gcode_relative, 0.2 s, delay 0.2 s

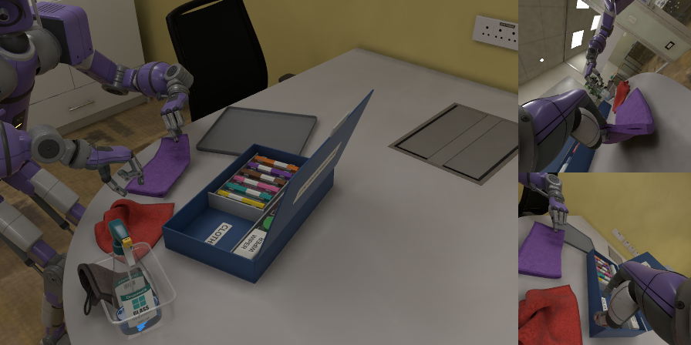R 507 -180 149, 28 10 -95, 56 79 25, 18, tips 15 24 124, 15 69 126, 6 43 74, -10 40 66. L 444 169 67, 40 -45 -80, -4 86 -51, 0, tips 13 -41 122, 17 -52 124, 7 -45 63, -10 -43 56. Base. Camera 1138 -1020 847, -29 78 -56, 95 32 -4

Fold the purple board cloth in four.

T1 G91 G1 X0.1 Y-0.8 Z0.3 A0.0 B0.0 C0.0 S17.8
T2 G91 G1 X1.3 Y-17.7 Z13.0 A6.7 B0.4 C0.0 S0.0
